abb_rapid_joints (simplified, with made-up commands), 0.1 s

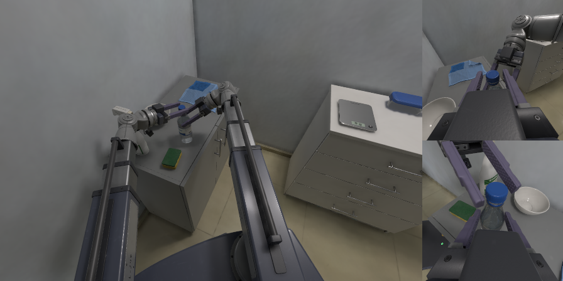R joints 16 96 96 56 -94 -93, 657 -140 142, 16 81 -56, 98 -19 0, 56. L joints -11 60 64 73 -58 -81, 656 -138 216, 38 -89 -25, -92 -39 0, 46. Torso joints 586. Camera 32 -29 733, 60 -24 -77, -37 -93 0
T_ROB_R: MoveAbsJ [16.0,95.6,95.6,55.8,-93.9,-92.8], v10, fine, tool0;
T_ROB_R: g_MoveTo 55.5;
T_ROB_L: MoveAbsJ [-10.5,60.4,64.2,72.7,-57.7,-80.8], v10, fine, tool0;
T_ROB_L: g_MoveTo 46.5;
Set_torso [586.2];

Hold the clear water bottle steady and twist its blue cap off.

T_ROB_R: MoveAbsJ [15.9,95.7,95.7,55.8,-93.9,-92.7], v10, fine, tool0;
T_ROB_R: g_MoveTo 50.9;
T_ROB_L: g_MoveTo 6.5;
